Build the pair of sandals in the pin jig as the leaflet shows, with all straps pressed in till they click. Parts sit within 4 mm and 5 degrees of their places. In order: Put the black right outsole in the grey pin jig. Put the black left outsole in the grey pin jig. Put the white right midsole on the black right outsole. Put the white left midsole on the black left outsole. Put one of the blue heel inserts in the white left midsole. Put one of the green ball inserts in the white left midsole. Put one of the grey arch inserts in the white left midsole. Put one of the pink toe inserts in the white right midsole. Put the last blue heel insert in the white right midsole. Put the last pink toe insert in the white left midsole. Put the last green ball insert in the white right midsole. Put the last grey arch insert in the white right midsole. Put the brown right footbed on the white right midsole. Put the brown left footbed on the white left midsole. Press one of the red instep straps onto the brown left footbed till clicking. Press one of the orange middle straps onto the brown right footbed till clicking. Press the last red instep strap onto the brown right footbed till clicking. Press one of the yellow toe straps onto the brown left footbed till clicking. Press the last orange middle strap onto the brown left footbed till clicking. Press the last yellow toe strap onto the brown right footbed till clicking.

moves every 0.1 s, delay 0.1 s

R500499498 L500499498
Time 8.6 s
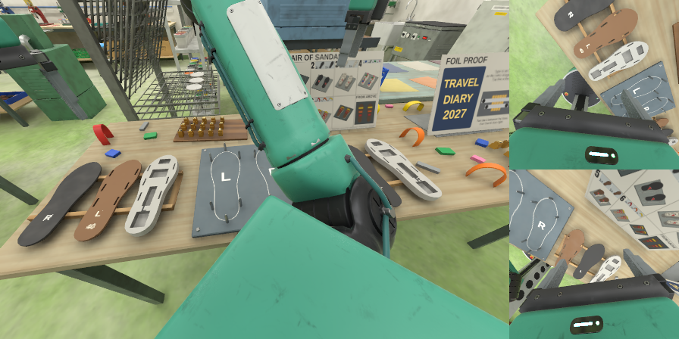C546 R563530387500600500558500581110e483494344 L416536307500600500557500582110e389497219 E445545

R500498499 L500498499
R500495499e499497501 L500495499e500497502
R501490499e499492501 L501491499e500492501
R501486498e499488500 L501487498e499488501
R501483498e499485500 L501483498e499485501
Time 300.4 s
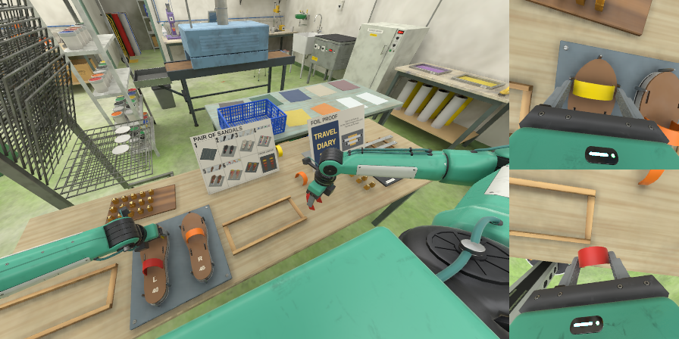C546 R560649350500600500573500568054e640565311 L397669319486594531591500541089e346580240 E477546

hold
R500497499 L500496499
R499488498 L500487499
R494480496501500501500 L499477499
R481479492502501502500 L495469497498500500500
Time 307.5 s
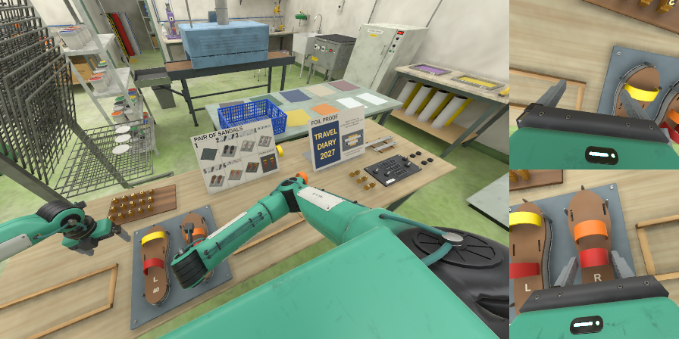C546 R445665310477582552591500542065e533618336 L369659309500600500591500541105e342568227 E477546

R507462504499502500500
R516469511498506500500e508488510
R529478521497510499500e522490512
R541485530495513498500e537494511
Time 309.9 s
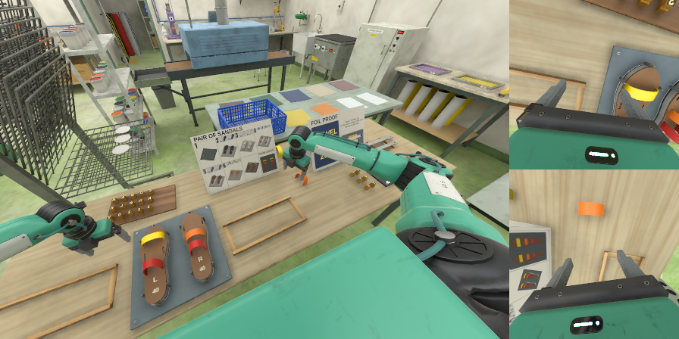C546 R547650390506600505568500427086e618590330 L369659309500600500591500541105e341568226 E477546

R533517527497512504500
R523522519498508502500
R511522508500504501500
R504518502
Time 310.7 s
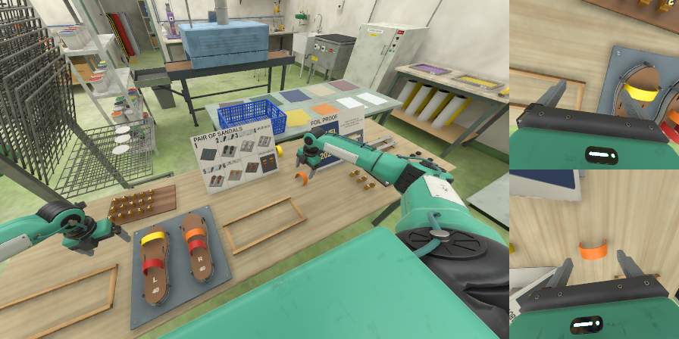C546 R563662403500600500553500415086e618593328 L369659308500600500591500541105e341568226 E477546

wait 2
R499499499
hold
R499499498
hold
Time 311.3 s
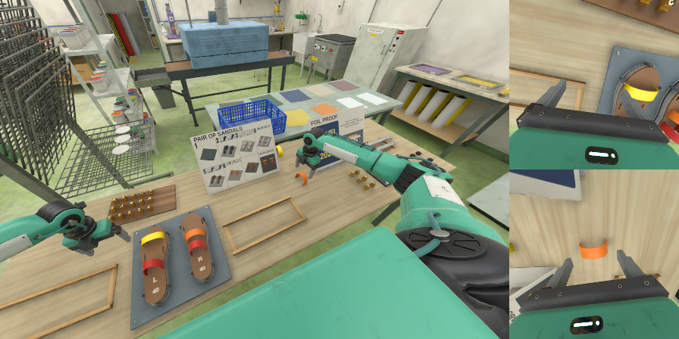C546 R562662403500600500553500415086e618593328 L369659308500600500591500541105e341568226 E477546

hold
R501507500500502500500
R501517501500504500500
R500524501500504500500
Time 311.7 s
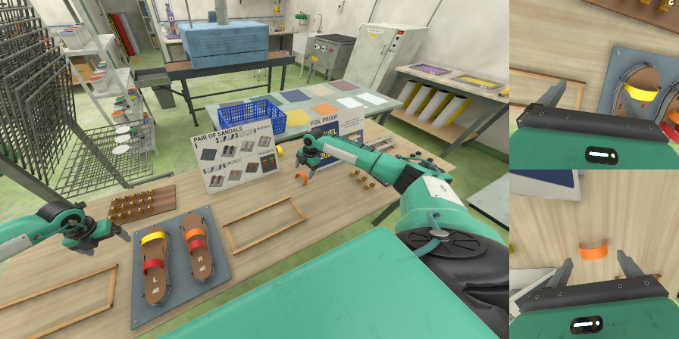C546 R562664403500600500552500414086e618593328 L369659309500600500591500541105e341568227 E477546

R500525500
R500521499
R500514499
R500505499
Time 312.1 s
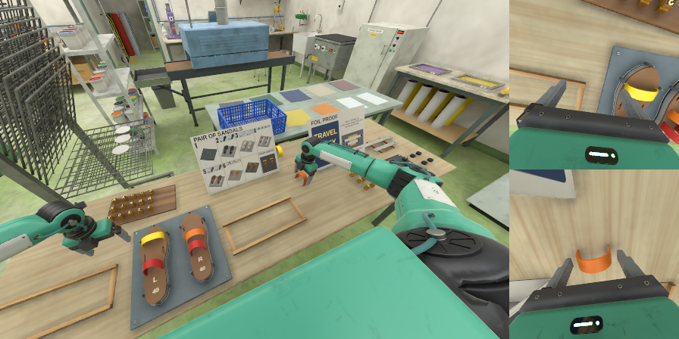C546 R562674403500600500549500413086e615598328 L369659308500600500591500541105e341568226 E477546

hold
hold
R500499499500500500471
hold
hold
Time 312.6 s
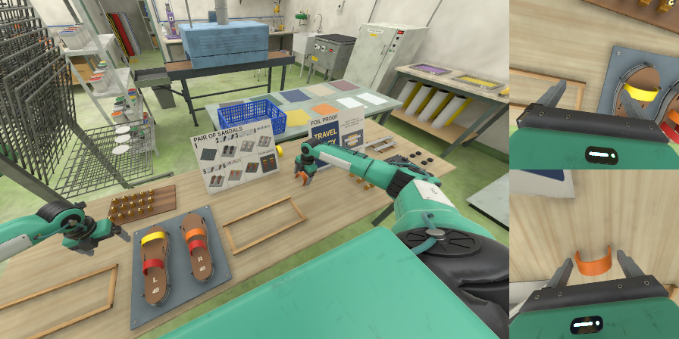C546 R562675403500600500549500413080e615599328 L369659308500600500591500541105e341568226 E477546

hold
hold
hold
R500488499 L500490499
R499477497500498500500e504489503 L500481499
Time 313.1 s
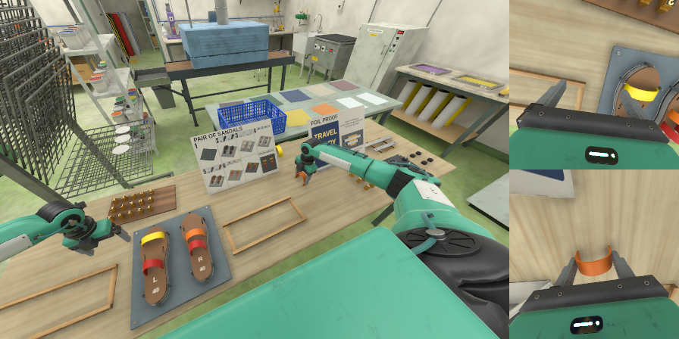C546 R562675403500600500549500413066e615599328 L369659308500600500591500541105e341568226 E477546

R494470488500490500500 L500477499
R488470478500481500500 L500480498
R482474471500474500500 L500490498
R480480466500470500500 L500500499
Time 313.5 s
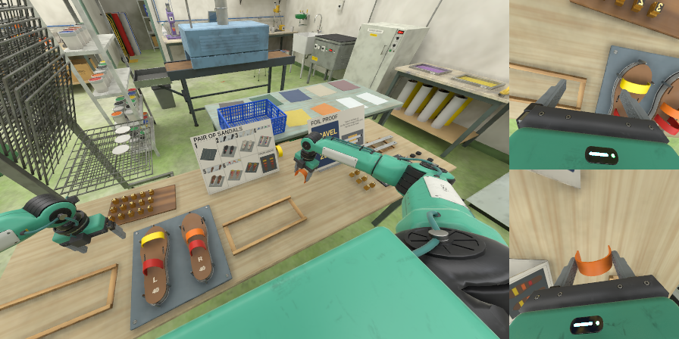C546 R559663397500600501565501424066e619593327 L369650308500600501591500541105e341565224 E477546

R478485463499467500500 L500504500
R478488463499467500500
R478489464499467500500
R479489463500467500500
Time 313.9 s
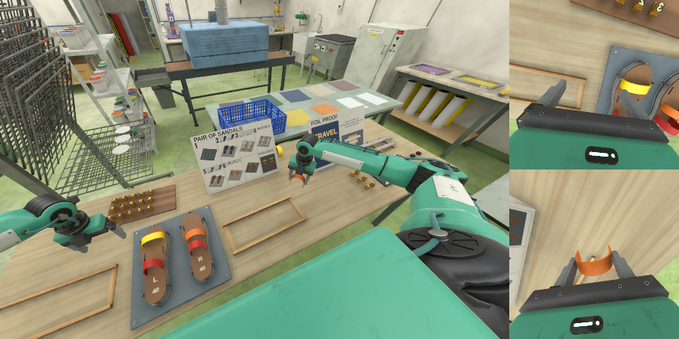C546 R550657382500600500592500462066e623590325 L369651309500600500591500541105e341565225 E477546

R479489463500467500500
R478490463500467500500
R478492464499468500500e497499504
R479496465499468500500
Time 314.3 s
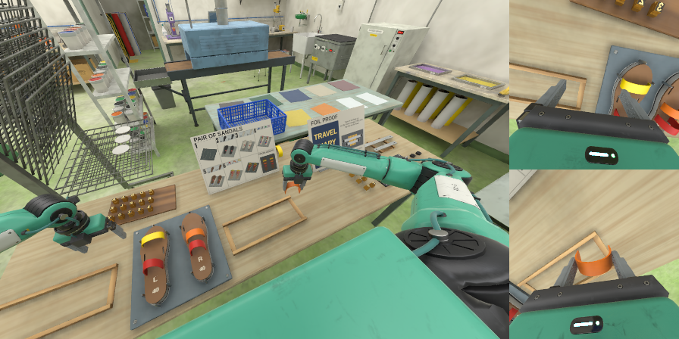C546 R540653368500600501600500509066e624589325 L369651309500600500591500541105e341565225 E477546

R483503470500473500500
R486509476500479500500
R492513485500487500500
R497513492499494500500
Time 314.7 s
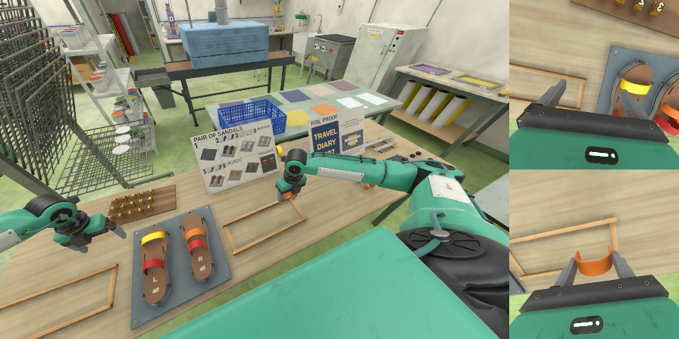C546 R533655356500600501590500544066e622590326 L369651309500600500591500541105e341565225 E477546

R500508498
hold
hold
R500499499
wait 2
B502499504
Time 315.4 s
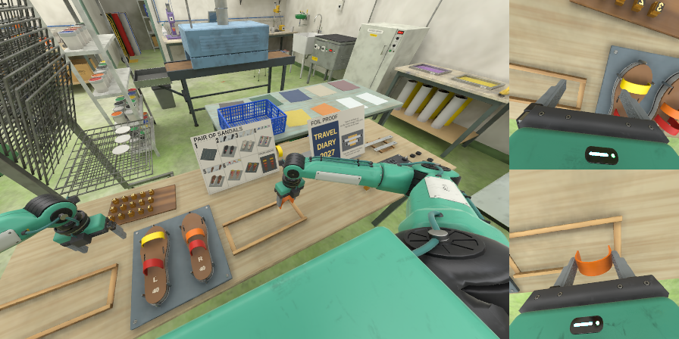C546 R533658355500600500589500546066e621592326 L369651309500600500591500541105e341565225 E477546

B508498516
B517497533
B526495549
B532494560
